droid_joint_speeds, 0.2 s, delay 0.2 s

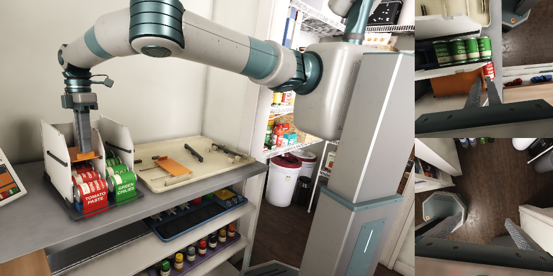R joints 21 109 -54 139 -102 56 -140, 278 -497 143, 0 0 -100, 0 -100 0, 128. L joints 64 110 -81 86 -80 82 89, 224 809 198, -11 -5 -99, -91 -40 12, 16. Torso joints 764. Base. Camera -527 752 467, 87 -40 -29, -39 -92 10

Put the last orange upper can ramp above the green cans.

[0.00, 0.00, 0.00, 0.00, 0.01, 0.00, 0.00, 0.00, 0.04, 0.02, 0.26, 0.01, -0.03, 0.29, 0.04, 0.87, -0.002, 0.000, 0.000, 0.00]
